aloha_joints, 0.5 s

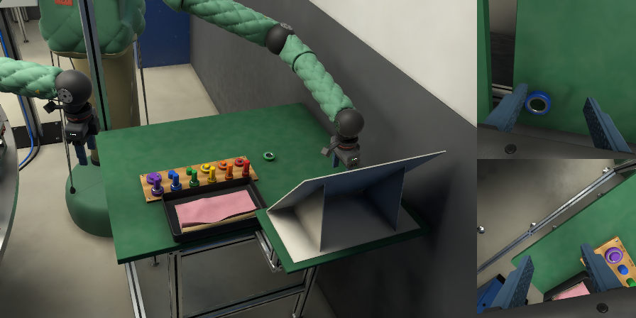R joints 86 15 -90 90 86 -89 -8, 776 136 1012, 0 0 -100, -99 12 0, 59. L joints 32 70 -30 66 66 -86 93, 682 926 863, -3 13 -99, -96 -26 0, 70. Torso joints 725. Base. Camera 1693 437 1771, -76 10 -64, 7 99 7
[0.558, 1.229, -0.527, 1.154, 1.147, -1.502, 1.618, 0.64, 1.500, 0.258, -1.567, 1.570, 1.494, -1.545, -0.141, 0.54, 0.725, 0.000, 0.000, 0.000]

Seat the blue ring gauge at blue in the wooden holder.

[0.654, 1.156, -0.539, 0.927, 1.076, -1.468, 1.457, 0.64, 1.500, 0.259, -1.566, 1.572, 1.494, -1.545, -0.140, 0.54, 0.725, 0.000, 0.000, 0.000]
